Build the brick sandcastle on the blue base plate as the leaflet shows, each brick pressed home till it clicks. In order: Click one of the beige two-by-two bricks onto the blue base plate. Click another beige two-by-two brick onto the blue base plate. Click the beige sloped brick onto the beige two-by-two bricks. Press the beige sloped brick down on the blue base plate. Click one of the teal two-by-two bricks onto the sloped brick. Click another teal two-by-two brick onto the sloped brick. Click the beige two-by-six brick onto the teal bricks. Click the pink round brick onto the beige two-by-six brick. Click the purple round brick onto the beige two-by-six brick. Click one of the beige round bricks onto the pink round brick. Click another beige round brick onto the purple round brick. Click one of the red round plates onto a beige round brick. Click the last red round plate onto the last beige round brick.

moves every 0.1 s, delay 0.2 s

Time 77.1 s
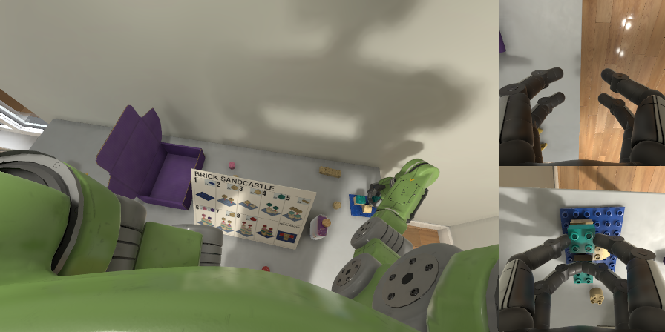C563 R631708313499600500488500401024t518480646i518521646m482504640r482495640e577630261 L375665256500600500482500402046t518531647i518469647m482469647r482531647e447630253

R499509498
R498513498
R498514497
R498513497
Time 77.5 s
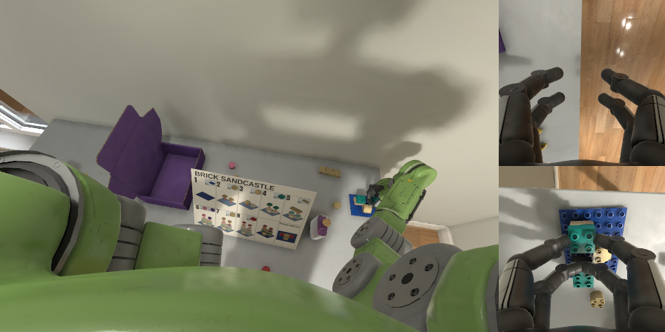C563 R631710313500600500487500401024t518480645i518521646m482504640r482495640e577630262 L375666256500600500482500402046t518531647i518469647m482469647r482531647e447630254

R498513497
hold
hold
R498506498500500501500t500517493i500474490m500486492r500515492
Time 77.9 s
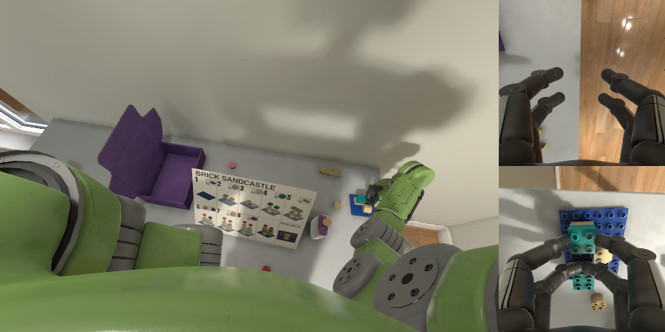C563 R632710314502600501487501401024t518481645i518521645m482504640r482495640e578630262 L376666256500600500482500402046t518531647i518469647m482469647r482531647e448630254

R499500499500500500500t500499500i500499500m500499500r500501500
R500500499i500501500m500501500r500499500
R500500499t500499500i500501500m500501500r500499500
Rt500499500i500501500m500501500r500499500
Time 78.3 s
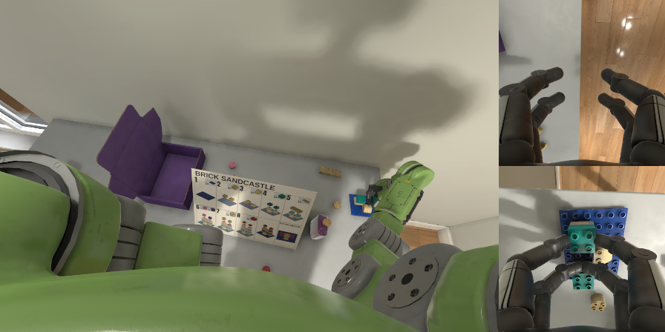C563 R631709313503600500487501401027t518479645i518522646m482506641r482494641e575631260 L375665256500600500482500402046t518531647i518469647m482469647r482531647e447630253

Rt500498500i500501500m500502500r500498500
R499499499t500490501i500508501m500516503r500485503
Rt500488501i500509500m500520504r500481504
Rt500492501i500506500m500519504r500482504
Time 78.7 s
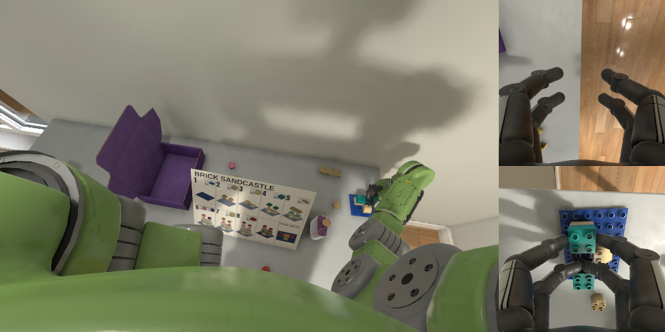C563 R631710313502600500487501401032t518477646i518525646m482508641r482491642e576631260 L375665256500600500482500402046t518531647i518469647m482469647r482531647e447630253

Rt500499500i500502500m500512502r500489502
Rm500506501r500494501
Rm500503501
Rm500502501r500498501
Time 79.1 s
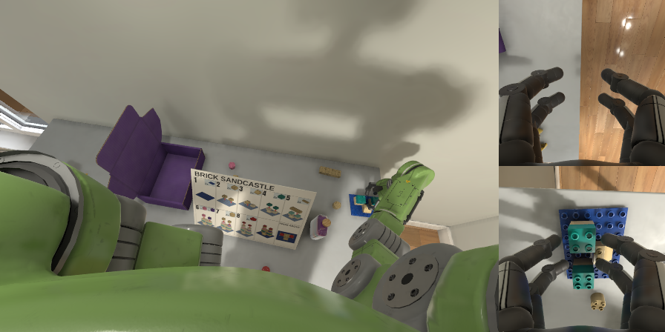C563 R630710313502600500487501401047t518468646i518532646m482528646r482472646e575631260 L375665256500600500482500402046t518531647i518469647m482469647r482531647e447630253

hold
R499500499
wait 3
R499490499
R499479500
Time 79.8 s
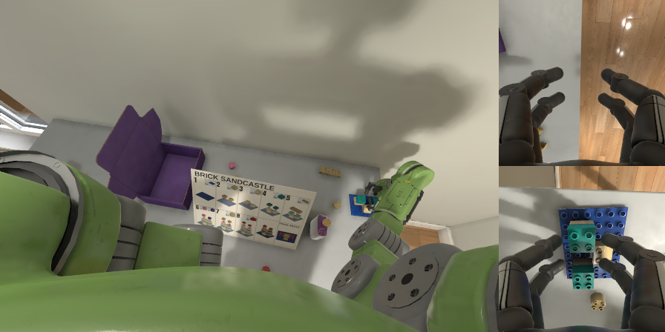C563 R630710313502600500487501401046t518469646i518531647m482531647r482469647e575631260 L375665256500600500482500402046t518531647i518469647m482469647r482531647e447630253

R496468503501501500500
R492463507500502500500
R484469515500502500500e495490505
R477481524500503501500
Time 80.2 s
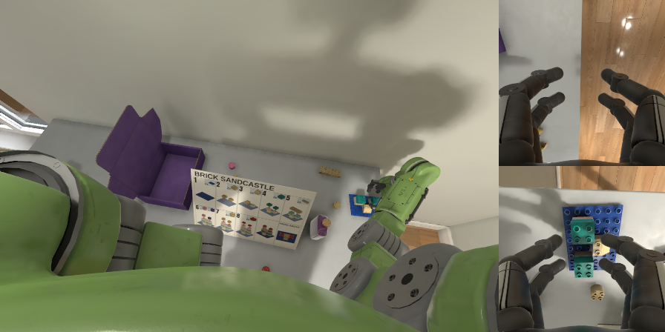C563 R629700314502600501486502401046t518469646i518531647m482531647r482469647e573629259 L375665256500600500482500402046t518531647i518469647m482469647r482531647e447630253

R470490530499504501500
R466494535499505501500
R464497537500505501500
R464499536501505501500
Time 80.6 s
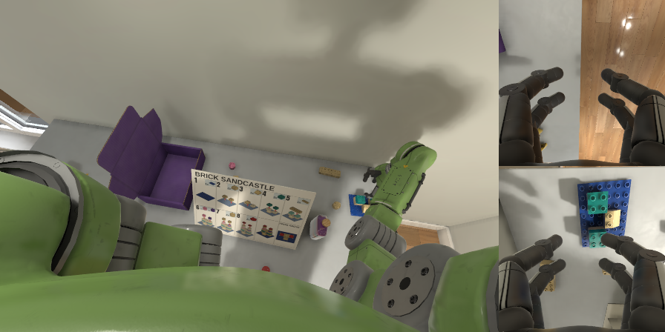C563 R619693325502600500482501402046t518469646i518531647m482531647r482469647e571627265 L375666256500600500482500402046t518531647i518469647m482469647r482531647e447631253

R464501535501505501500
R465503534501504501500
R470509529500503501500
R477514522
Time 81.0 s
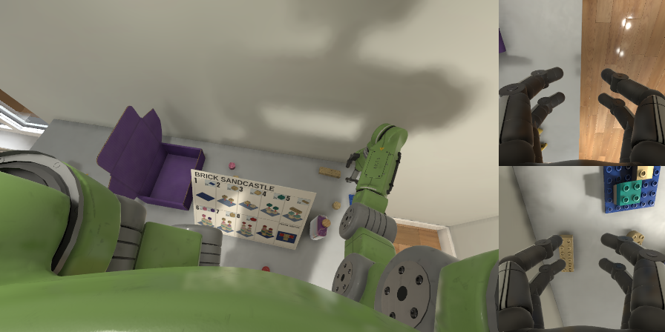C563 R604693341501600500474500403046t518469646i518531647m482531647r482469647e568626273 L375666256500600500482500402046t518531647i518469647m482469647r482531647e447631253

R487515513501501500500
R495513505
R500508500
R500503498
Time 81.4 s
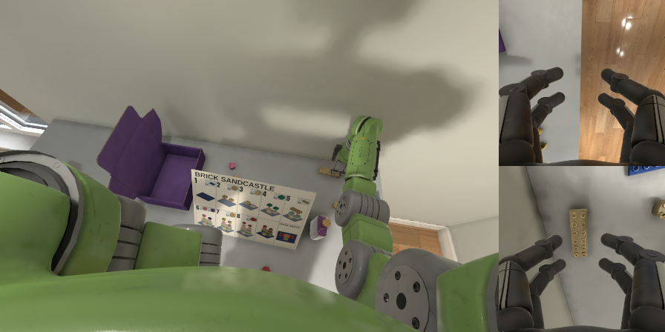C563 R595699349501600500472500404046t518469646i518531647m482531647r482469647e567625278 L375666256500600500482500402046t518531647i518469647m482469647r482531647e447631253

hold
hold
R500510500
R500522501500499501500
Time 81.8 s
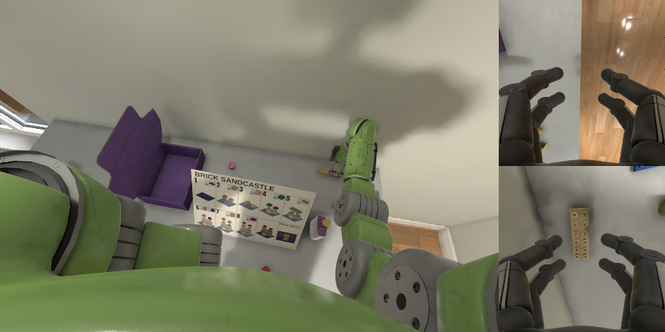C563 R595701349501600500472500404046t518469646i518531647m482531647r482469647e567625278 L375666256500600500482500402046t518531647i518469647m482469647r482531647e447631253

R501529501
R501529501
R500523499
R500514499
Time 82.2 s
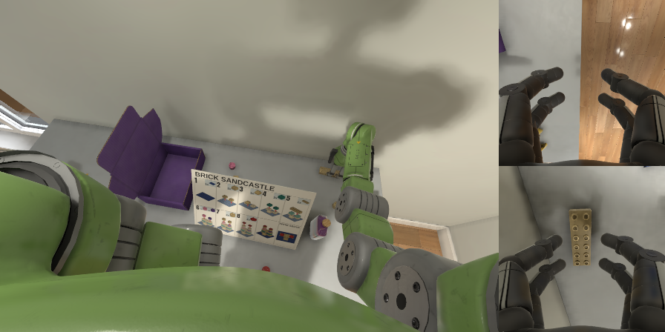C563 R595710350499600500473499404046t518469646i518531647m482531647r482469647e569625282 L375666256500600500482500402046t518531647i518469647m482469647r482531647e447631253

R500506499
hold
R500499499
Rt500502500i500497500m500497500r500503500
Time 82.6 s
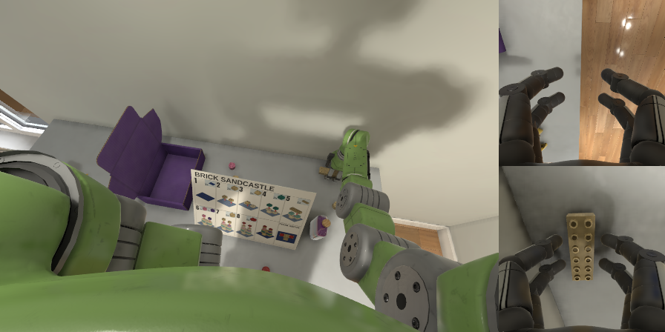C563 R595716350500600500472500404046t518469646i518531647m482531647r482469647e569625283 L375666256500600500482500402046t518531647i518469647m482469647r482531647e447631253

Rt500508500i500492500m500491500r500509500
Rt500511500i500488500m500488500r500512500
Rt500511500i500488500m500488500r500512500
Rt500510500i500489500m500494500r500506500
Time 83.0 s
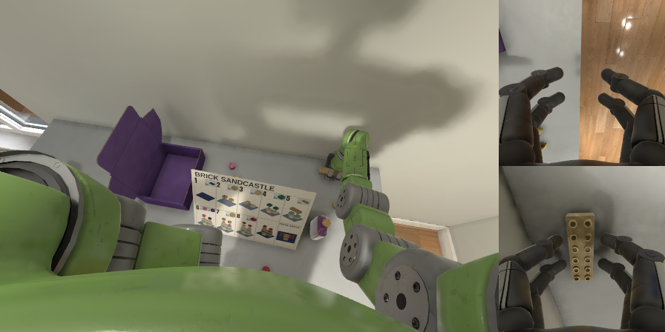C563 R595716350500600500472500404037t518474646i518527647m482526647r482474647e569626283 L375666256500600500482500402046t518531647i518469647m482469647r482531647e447631253

Rt500505498i500491497m500490496r500510496
Rt500517492i500473488m500471487r500528487
Rt500529484i500459475m500457474r500542474
Rt500532482i500456472m500455471r500545471
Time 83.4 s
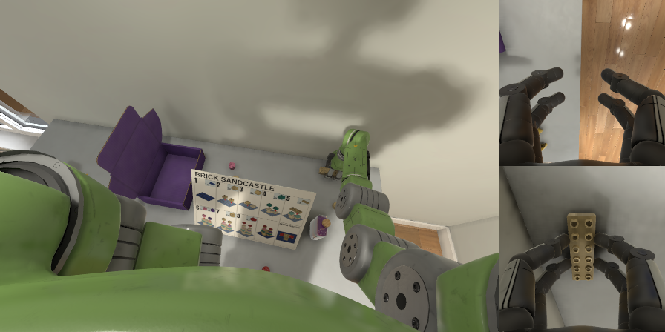C563 R595716350500600500473500404027t518479647i518522647m482522647r482479647e569626283 L375666256500600500482500402046t518531647i518469647m482469647r482531647e447631253

Rt500531483m500455472
Rr500544473
Rt500530484
hold
